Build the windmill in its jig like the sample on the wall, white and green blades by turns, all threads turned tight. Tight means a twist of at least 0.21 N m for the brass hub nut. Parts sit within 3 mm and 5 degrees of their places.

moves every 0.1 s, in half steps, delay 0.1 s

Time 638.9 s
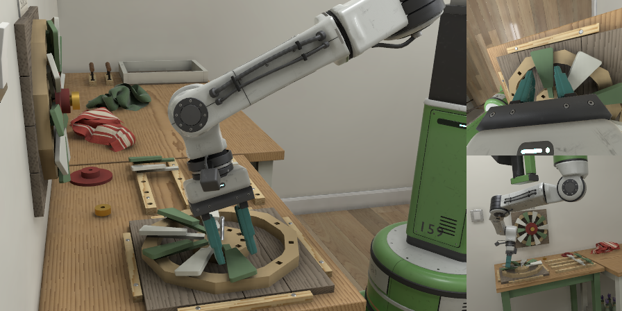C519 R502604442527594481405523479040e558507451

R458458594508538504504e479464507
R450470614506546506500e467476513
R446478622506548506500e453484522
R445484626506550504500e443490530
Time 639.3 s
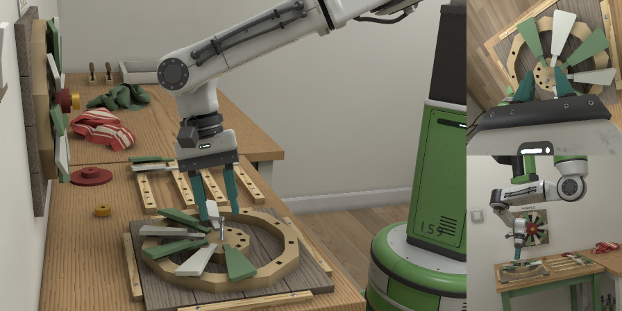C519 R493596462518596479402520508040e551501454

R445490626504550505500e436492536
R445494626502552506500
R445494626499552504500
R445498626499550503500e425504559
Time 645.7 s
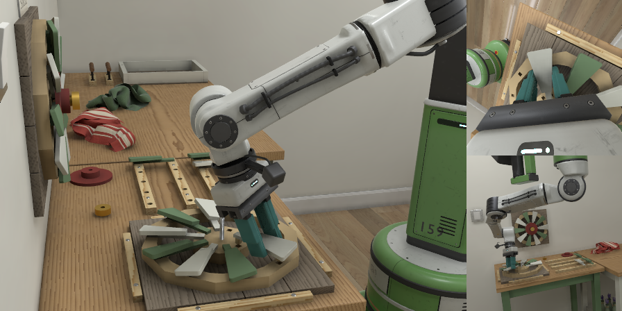C519 R515608448537593501439525425032e565513449

R501512502
R502514499
R500516500
R500512500
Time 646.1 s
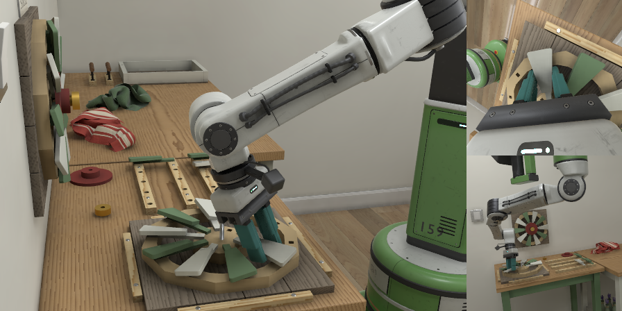C519 R515610448537593501439525425032e565514449

R500508500
hold
hold
R500502500501502502510
R500502500501502502509
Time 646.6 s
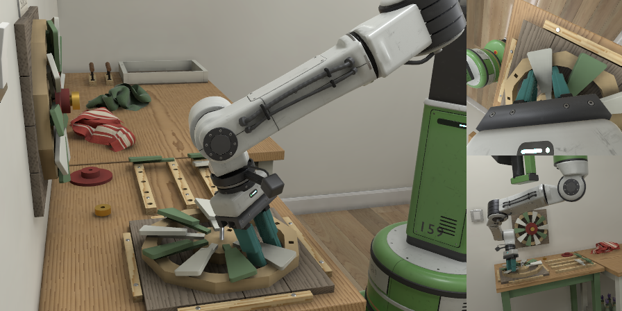C519 R515611448537593501439525425032e565516450

R500502500500500500500
hold
hold
hold
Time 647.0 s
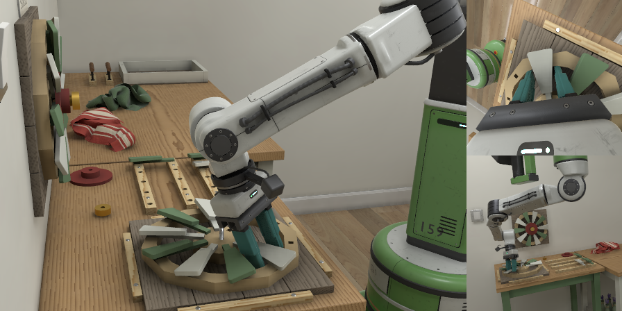C519 R515612448537593501439525425041e565516450

R500494500
R500482500
R497462505501502502500
R496442512501506502500e509460490
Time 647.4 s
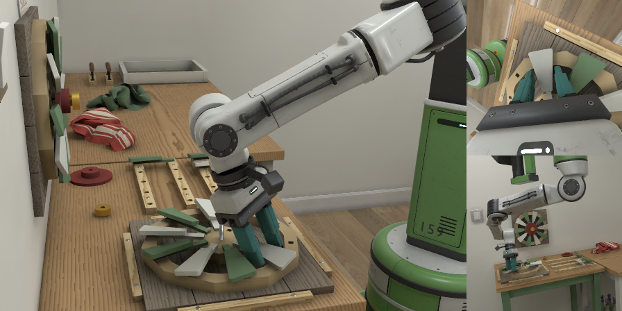C519 R514608448536593501438524425041e566513449

R483432531503516503500e500452494
R466434562507532508500e491454499
R452442588510546511503e478462503
R444454603509554514500e463472510
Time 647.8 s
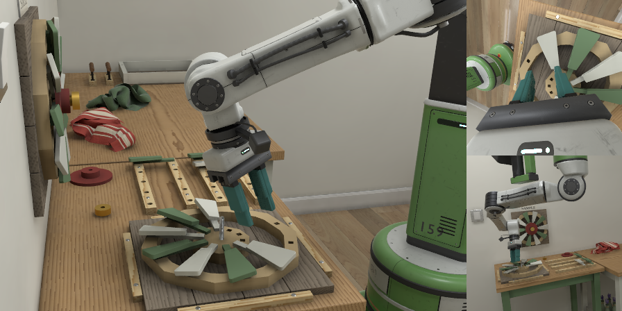C519 R509595457532595498425524438041e566506448

R442468608508556512500e451480517
R440472611506558513500
R441482613506560511500
R437482612504560511500e427490535
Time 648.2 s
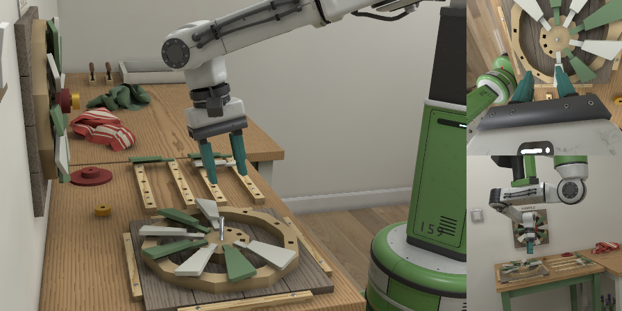C519 R495588484519598491403517481044e552501453

R437492612501560510500
R438496612499560509500
R439500613498560507500e417500560
R439500613496562508500
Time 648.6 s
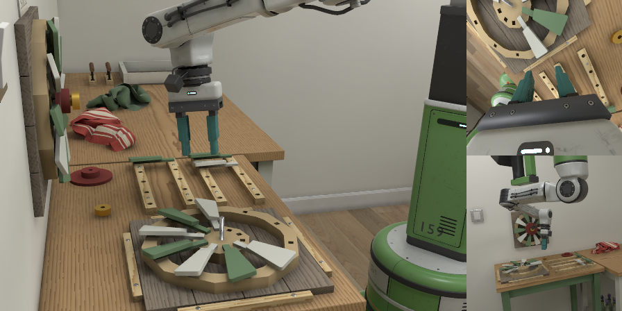C519 R484587505509599485403512520044e539500461

R439502613494562506500
R439508613492560507500e421506586
R438510612489560506500e423502596
R438516612489560504500e429504602
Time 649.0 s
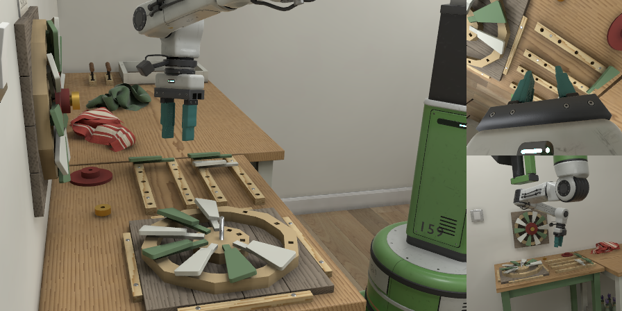C519 R469589532495597478425510565044e517501483

R440522611488558502500e436514610
R440526609486558503500e445518613
R445540601484554501500e454526615
R450552591485548501500e466534611
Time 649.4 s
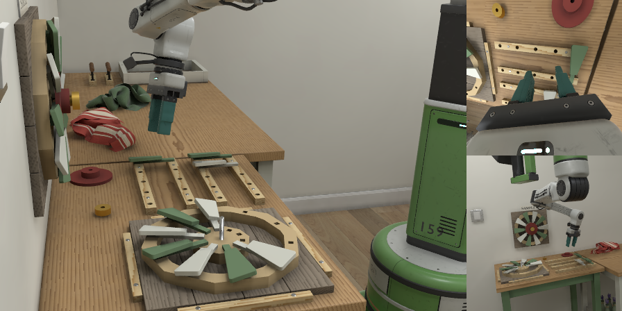C519 R456595555484595473458519589044e505505507

R462554568488536502500
R477552539492520503500
R491544516496510501500
R497524503
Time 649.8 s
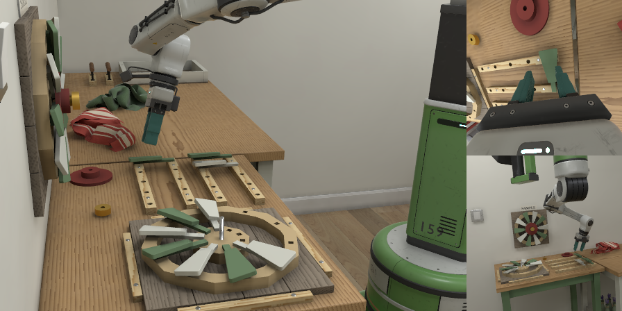C519 R450606565478593470475525594044e502512521

R500510500
hold
hold
hold
R500510500
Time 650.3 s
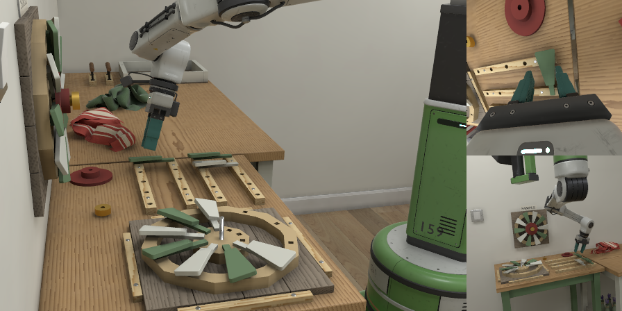C519 R450607565478593470475524594044e503513522

R501522497500498500500
R501534497
R499538498500498500466
R500532500
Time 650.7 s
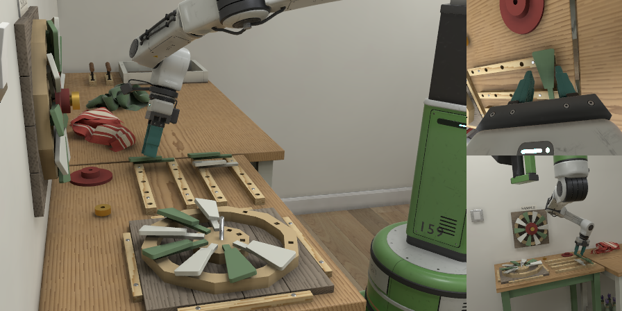C519 R450614565478593470474524594044e503518523

R502518499
R500506500
R500502500
hold
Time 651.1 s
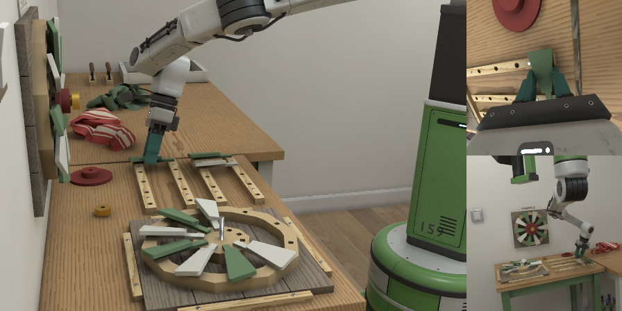C519 R450616565478593470474524593032e503520524

hold
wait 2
R500488500
R502474499
R504458494500496500500
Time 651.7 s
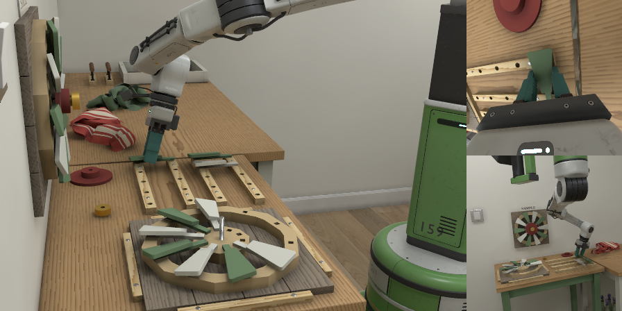C519 R451614565478593470474524594032e503518523

R511452484500488500500
R530456456502468499500
R547466427502446499500e511478437
R562476403499430498500e517482427
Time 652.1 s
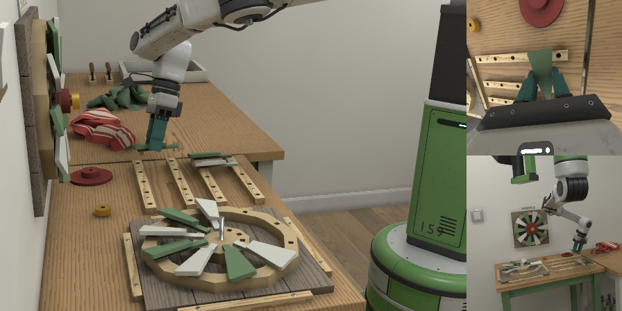C519 R455605558483593468459523588032e504514517

R572482393499422498500e525490418
R577486390499416498500e538496405
R577488390499414498500e544502405
R577490390499414498500e552504404
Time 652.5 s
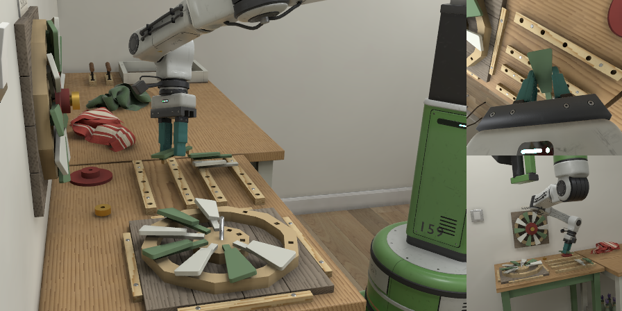C519 R472601533507593464414524545032e512511494

R577492390499416498500e564504400
R576494392499416498500e574504401
R574496395499416498500e583512407
R572498395500416500500e592510410
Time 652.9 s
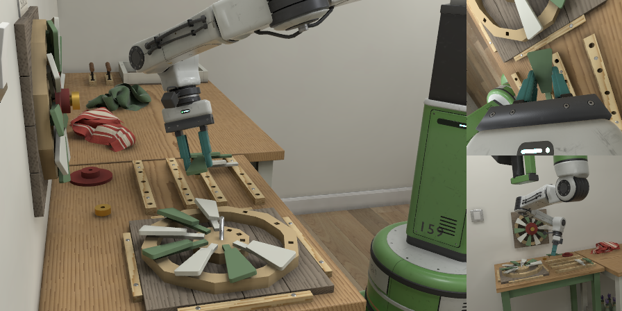C519 R488600510527593475404524486032e527512473

R573498397500416500500e600508416
R573500397499416498500e605510424
R571502398499416498500e610508433
R569506397500416500500e616512442
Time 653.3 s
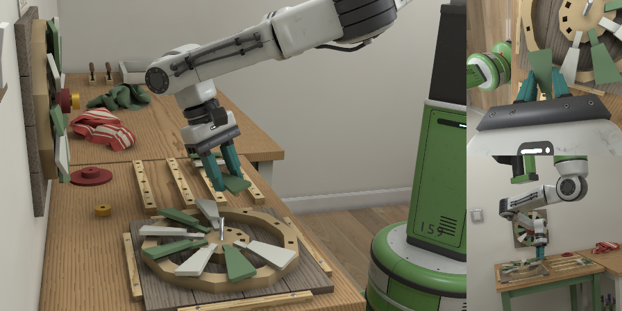C519 R503600488537593496431524432032e550514456

R565506398500418500500e617512452
R560510404500422500500e606510464
R555516414500430500500
R542522435500448500500
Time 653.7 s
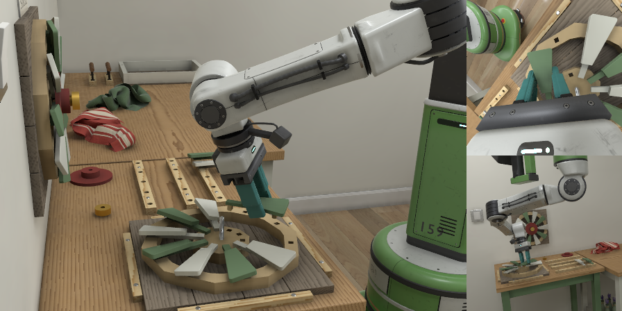C519 R516603467533593517480524405032e573517448

R526526458500466500500
R511520482
R504514494500496500500
R500506500
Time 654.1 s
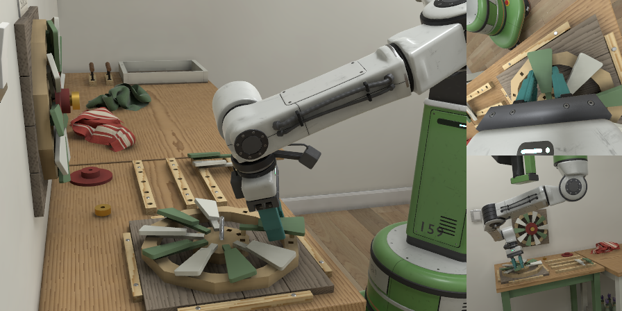C519 R520607462530593522495525403032e578520448

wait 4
R500500500
hold
R497502499
R497502499499500498500
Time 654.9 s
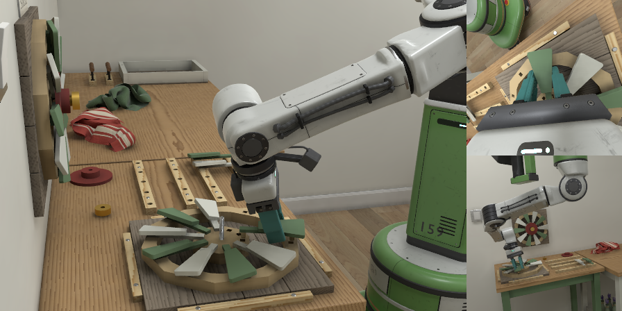C519 R520607461530593522495525403032e578521448

R498506501
R500510500
R500514500
R500516500
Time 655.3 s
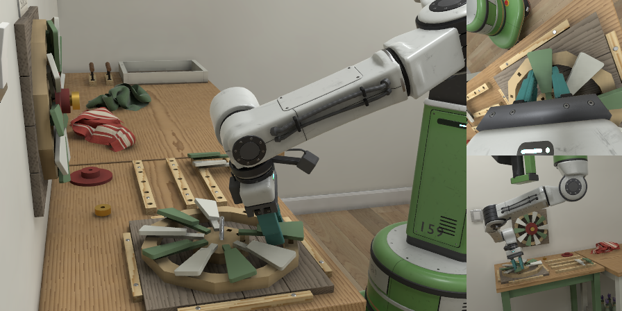C519 R519609461531593522495524403032e577522448

R501514502
R501508502
R500502500
hold
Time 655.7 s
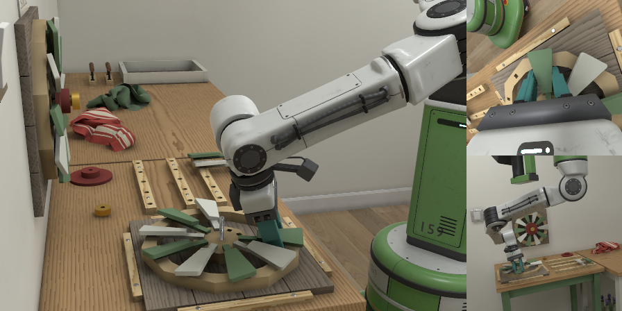C519 R519612461531593522495524403032e577523449

hold
R500502500498500501510
R500502500498500501509
hold
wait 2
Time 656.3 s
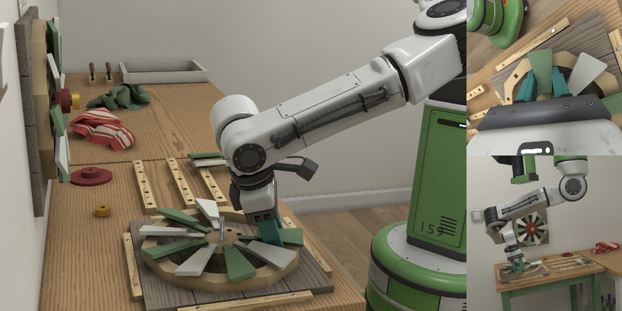C519 R519612461531593521495524403039e577523449

hold
R500492500
R500480500e501484496
R499462503503504501500e504472492
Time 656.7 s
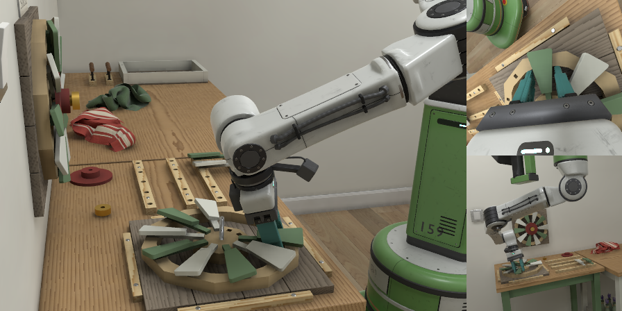C519 R519611461530593521495524403041e577522448

R497444509503508503500
R491432530503522508500
R483430561504546518500
R474438585506566523503e490462495
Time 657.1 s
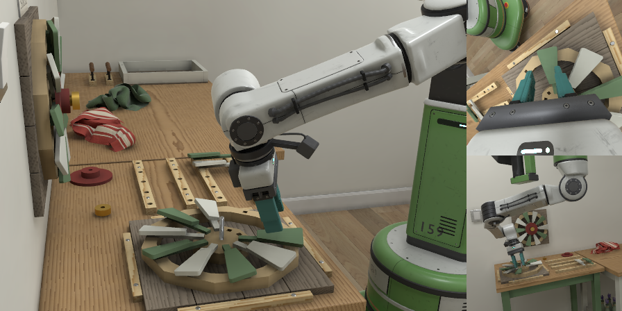C519 R518599466529594519482525405041e578514446

R471452596505578526500e477470499
R469466603504582524500e460478505
R468476606503584522500e448482509
R468484606500584519500
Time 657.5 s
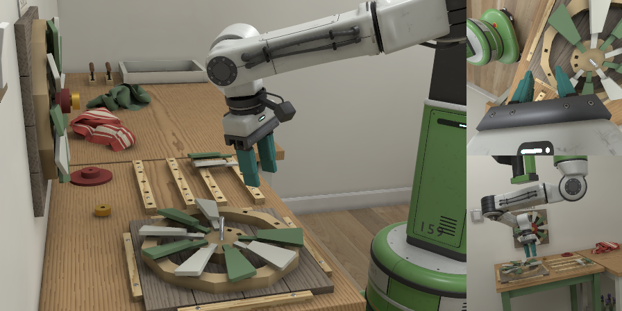C519 R513590484520598509435520427044e574510446

R468488606498584518500
R467492604495586516500
R467496604492586513500e402488541
R468502606489586510500e391484554
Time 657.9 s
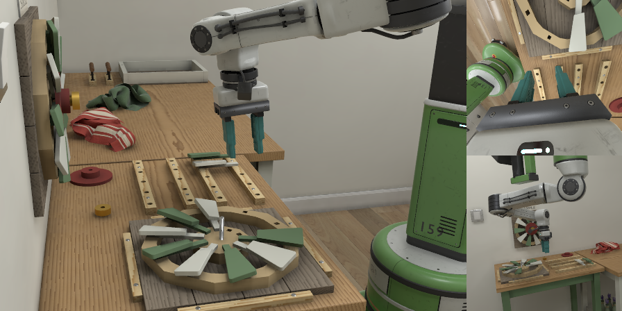C519 R506587506509600498402508481044e557508451

R470506605488586508500e390486567
R469510603485584505500e390492579
R467514604482584504500e390494594
R467522604479584501500e394494605
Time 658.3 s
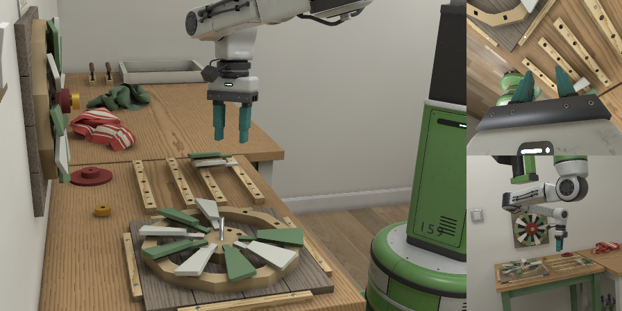C519 R498589532496599485413504550044e528505471

R469530603478584499500e402498622
R470540599478578497500
R473552589477568495500
R482558565482550496500
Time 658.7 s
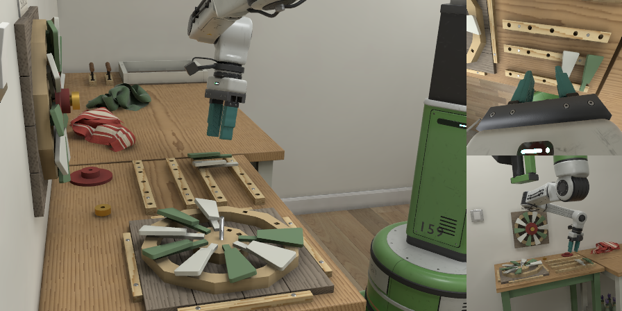C519 R492595551487596475451515586044e513505491

R489552537491530499500
R496540514497514499500
R499524504
R501510502
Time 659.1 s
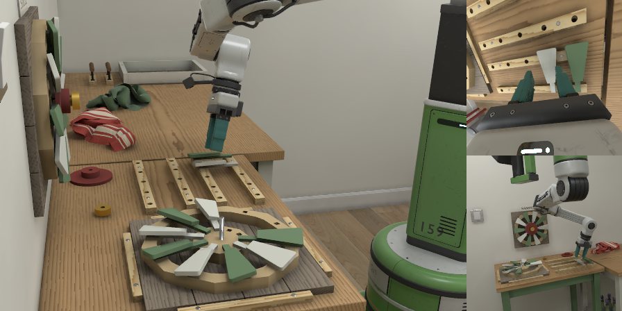C519 R489607560482594471476525594044e507512505

R500502500
hold
hold
R499508498
R499520498
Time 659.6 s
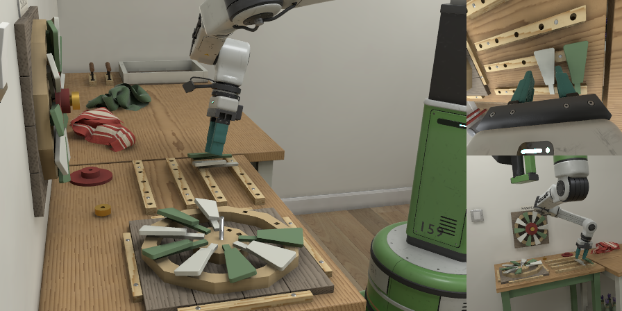C519 R489608560482594471475524594044e507513505

R499532498
R499538498500498500466
R500530500
R500516500
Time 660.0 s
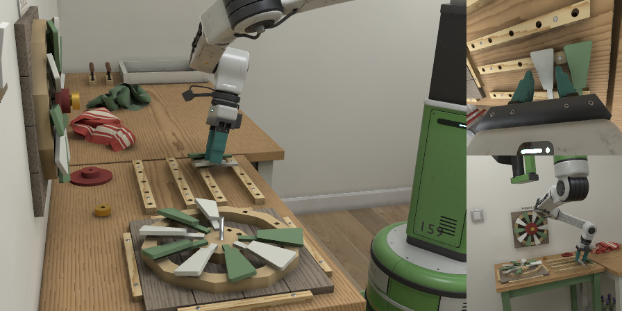C519 R489615560482594471475524594044e508518506

R502506499
hold
hold
hold
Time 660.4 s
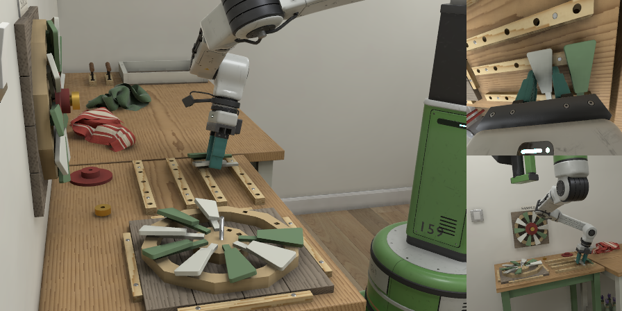C519 R489616560482594471475524594032e508518506

hold
hold
R500488500
R500474500
R503458495500494500500
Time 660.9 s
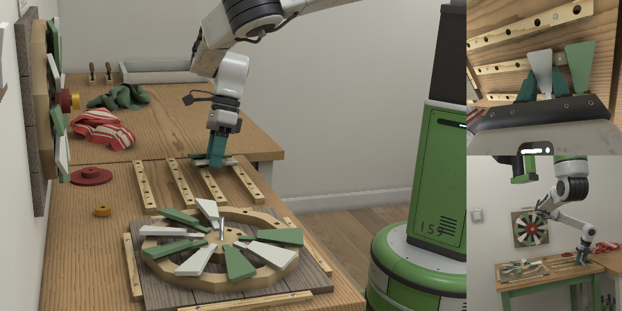C519 R489613560482594471475524594032e508517505

R507450483500482500500
R514456459500458500500
R522468440500434500500e520494453
R528480427500420500500e529502442
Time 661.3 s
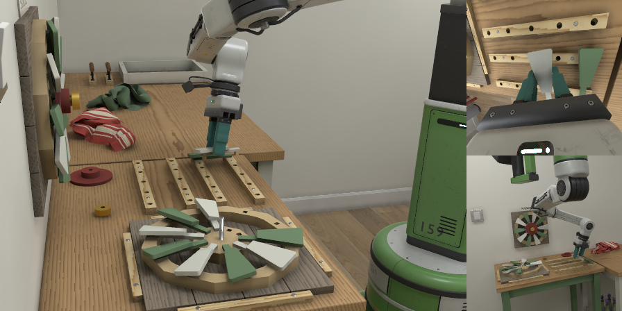C519 R492605552491594467448524582032e510513498

R528482421500414500500e538508432
R529486418499410498500e547516427
R530488420499410498500e552518430
R529492423500410500500e560516427
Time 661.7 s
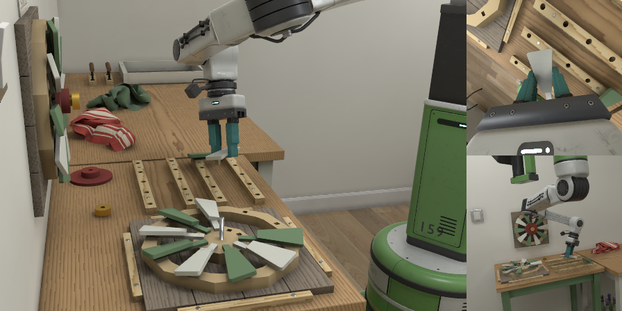C519 R498601535513594469409524534032e520516482

R529494425500410500500e566514427
R529494425499410498500e571512430
R528494425499410498500
R526494426500410500500
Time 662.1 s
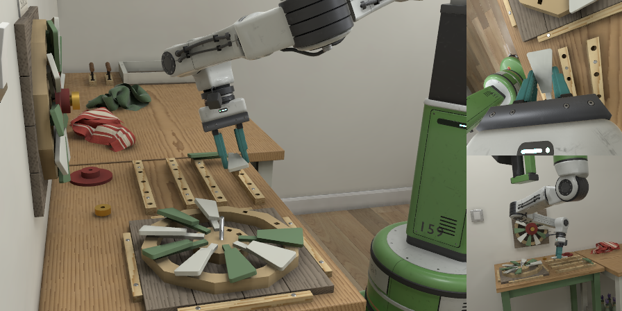C519 R504600519530594484408524469032e535519467

R524496427500410500500e591514440
R522498427498410501500e590512448
R522500427499410498500e596512453
R522502427500412500500e599516460
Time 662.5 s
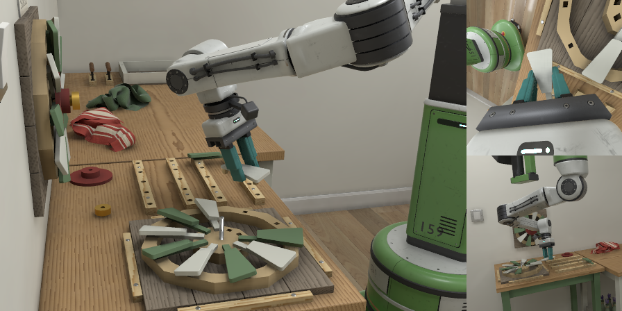C519 R509600505534594503441524423032e550521458

R520502428500412500500e599516467
R517504427500410500500e599518475
R517508427500410500500e597518482
R516512427500416500500e589518489
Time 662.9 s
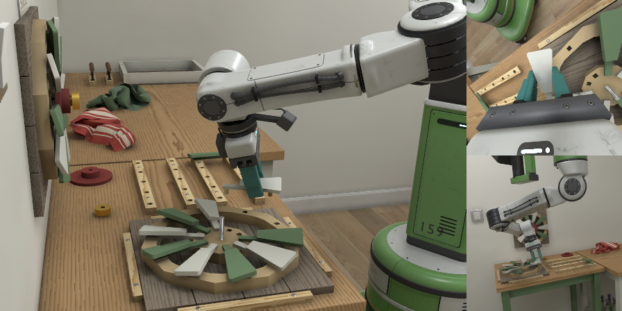C519 R513601487523594526509524403032e577526449

R514514434500424500500e581520496
R511520450500440500500e558520502
R506526466498460501500
R502522482498480501500
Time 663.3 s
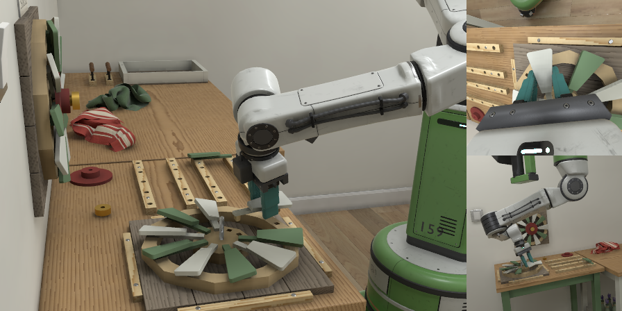C519 R515604476510594533548525416032e588529449

R503514495
hold
hold
hold
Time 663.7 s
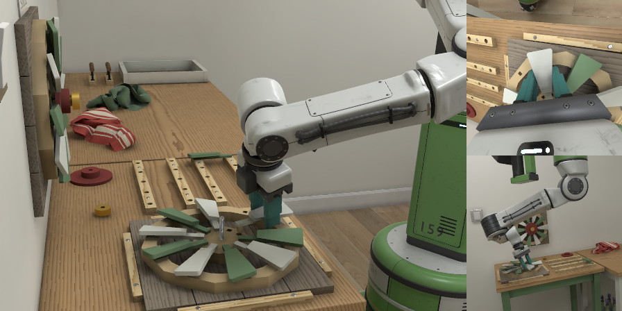C519 R516607475508594533553524419032e591531450

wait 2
R498502501
R498504501502502499500
R498508501
R500512500500500500500
R500516500
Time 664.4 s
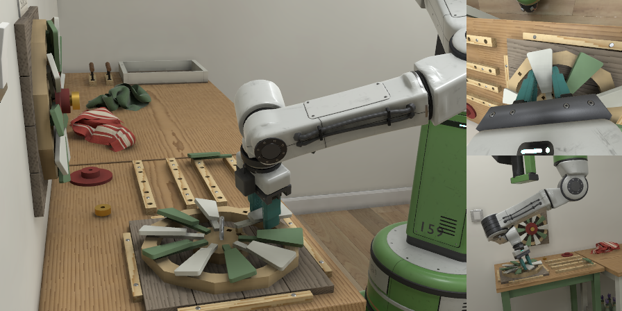C519 R515609475509594534552525418032e590532450

R500516500
R500512500
R500508500
hold
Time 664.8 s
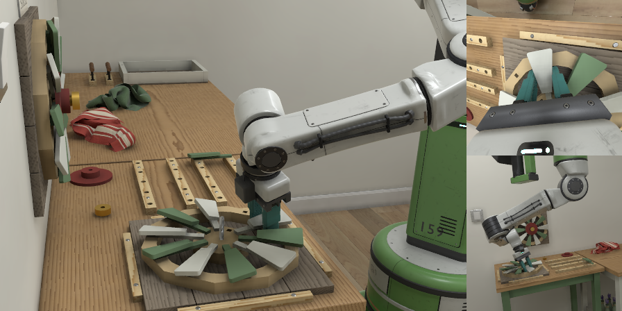C519 R515611475509594534552524418032e590533451

hold
R500502500500500500510
R500502500500500500508
hold
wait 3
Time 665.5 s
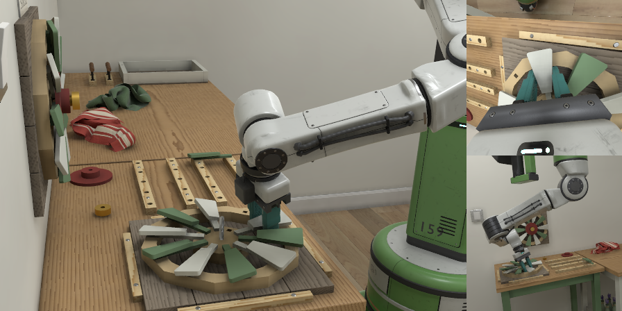C519 R515612475509594534552525418040e589534451

R500496500
R500486500
R501472502
R498450507498500501500e502470489
